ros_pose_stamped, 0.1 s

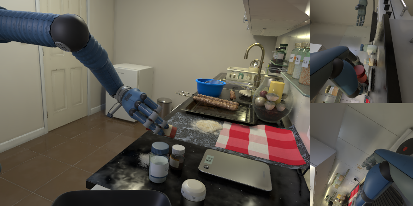R 791 -130 215, 10 99 7, 99 -10 1, 154, tips 26 -17 196, 37 167 199, 7 168 200, -22 168 194. L 714 499 59, 87 11 -48, -34 84 -42, 41, tips 26 -41 197, 42 -108 200, 11 -108 199, -19 -69 90. Camera 994 -263 401, -37 89 -28, 91 40 8
right_pose: {position: {x: 0.7911, y: -0.1305, z: 0.2150}, orientation: {x: -0.502, y: -0.461, z: -0.546, w: 0.487}}
right_gripper: {position: 0.1536}
right_thumb: {thumb_x: 0.0263, thumb_y: -0.0173, thumb_z: 0.1964}
right_index: {index_x: 0.0371, index_y: 0.1670, index_z: 0.1985}
right_middle: {middle_x: 0.0070, middle_y: 0.1678, middle_z: 0.1996}
right_ring: {ring_x: -0.0221, ring_y: 0.1684, ring_z: 0.1937}
left_pose: {position: {x: 0.7142, y: 0.4987, z: 0.0594}, orientation: {x: -0.265, y: 0.818, z: -0.095, w: 0.502}}
left_gripper: {position: 0.0411}
left_thumb: {thumb_x: 0.0264, thumb_y: -0.0409, thumb_z: 0.1974}
left_index: {index_x: 0.0422, index_y: -0.1076, index_z: 0.1997}
left_middle: {middle_x: 0.0111, middle_y: -0.1082, middle_z: 0.1990}
left_ring: {ring_x: -0.0185, ring_y: -0.0689, ring_z: 0.0900}

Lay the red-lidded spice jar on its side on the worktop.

right_pose: {position: {x: 0.7910, y: -0.1306, z: 0.2153}, orientation: {x: -0.501, y: -0.461, z: -0.547, w: 0.487}}
left_pose: {position: {x: 0.7099, y: 0.5003, z: 0.0505}, orientation: {x: -0.180, y: 0.821, z: -0.082, w: 0.536}}
left_gripper: {position: 0.0263}
left_thumb: {thumb_x: 0.0285, thumb_y: -0.0618, thumb_z: 0.1926}
left_index: {index_x: 0.0399, index_y: -0.0968, index_z: 0.1965}
left_middle: {middle_x: 0.0109, middle_y: -0.0982, middle_z: 0.1958}
left_ring: {ring_x: -0.0185, ring_y: -0.0689, ring_z: 0.0899}
